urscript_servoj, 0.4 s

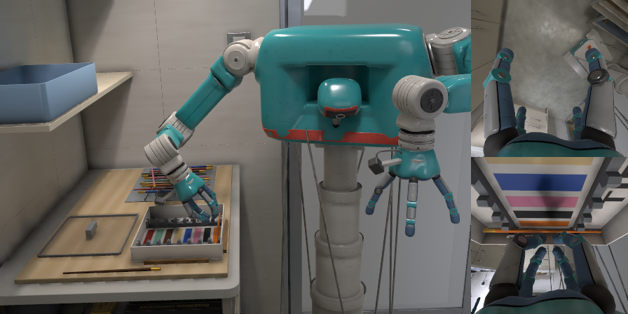R joints 0 46 -11 113 -103 95 52, 281 -298 855, -18 50 -85, -87 31 37, 19, tips 0 -16 124, 16 0 123, 0 16 123, -16 0 123. L joints 74 47 -67 89 -95 90 -34, 504 205 1010, 0 0 -100, 0 -100 0, 126, tips 0 73 123, 73 0 123, 0 -73 123, -73 0 123. Torso joints 520. Base. Camera 1394 208 1387, -89 -34 -29, -35 94 -4
servoj([-0.0037, 0.7996, -0.1892, 1.9782, -1.7967, 1.6554, 0.9112]) # right
rq_move(216) # right
set_thumb([0.000, -0.016, 0.124]) # right
set_index([0.016, 0.000, 0.123]) # right
set_middle([0.000, 0.016, 0.123]) # right
set_ring([-0.016, 0.000, 0.123]) # right
servoj([1.2944, 0.8282, -1.1641, 1.5575, -1.6524, 1.5744, -0.5987]) # left
rq_move(0) # left
set_thumb([0.000, 0.073, 0.123]) # left
set_index([0.073, 0.000, 0.123]) # left
set_middle([0.000, -0.073, 0.123]) # left
set_ring([-0.073, 0.000, 0.123]) # left
set_torso([0.520])
set_base([0.000, 0.000, 0.0000])

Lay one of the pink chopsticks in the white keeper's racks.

servoj([-0.3421, 0.9906, 0.0266, 2.2487, -1.8792, 1.6183, 0.8528]) # right
rq_move(214) # right
set_middle([0.000, 0.017, 0.123]) # right
set_ring([-0.017, 0.000, 0.123]) # right
servoj([1.2934, 0.8281, -1.1644, 1.5573, -1.6532, 1.5733, -0.5992]) # left
set_base([0.000, 0.000, 0.0002])
